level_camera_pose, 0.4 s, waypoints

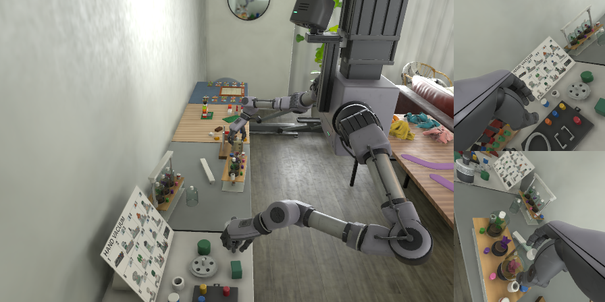R 71 879 1807, 0 100 0, -84 0 -54, 58, tips 15 11 124, 24 84 126, 5 83 125, -12 42 56, -28 40 51. L 38 769 820, -16 99 5, 94 17 -30, 23, tips 15 -28 124, 22 -66 125, 5 -66 125, -11 -40 66, -27 -38 60. Base. Camera 1092, 1 46 89, 100 -1 0
R518720702500600500416500446058t500500500i500500500m500500500r500500500l500500500 L510692455484599505594517470023t500500500i500500500m500500500r500500500l500500500 B500500500

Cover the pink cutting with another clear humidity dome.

R518729701500600500416500446043t500512499i500495500m500493499 L509692455484599505594517470024i500501500
